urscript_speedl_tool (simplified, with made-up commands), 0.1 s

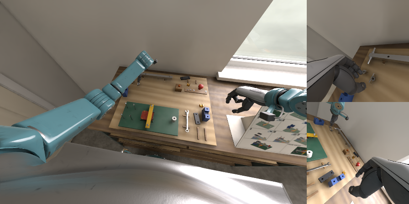R 344 389 227, 0 100 0, -18 0 98, 19, tips 15 23 124, 15 71 126, 7 43 74. L -115 499 498, 0 100 -1, 78 -1 -62, 23, tips 15 -28 124, 24 -66 125, 6 -66 125. Base. Camera 588, 0 85 53, 100 0 0

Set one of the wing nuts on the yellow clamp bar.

right: speedl(in_tool([0.000, 0.000, 0.000, 0.00, 0.00, 0.00]), a=5)
right: rq_move(204)
right: set_thumb([0.000, 0.000, 0.000])
right: set_index([0.000, 0.000, 0.000])
right: set_middle([0.000, 0.000, 0.000])
left: speedl(in_tool([0.006, -0.014, 0.048, 0.00, 0.04, -0.18]), a=5)
left: rq_move(192)
left: set_thumb([0.000, 0.000, 0.000])
left: set_index([0.000, 0.000, 0.000])
left: set_middle([0.000, 0.000, 0.000])
set_base([0.000, 0.000, 0.00])
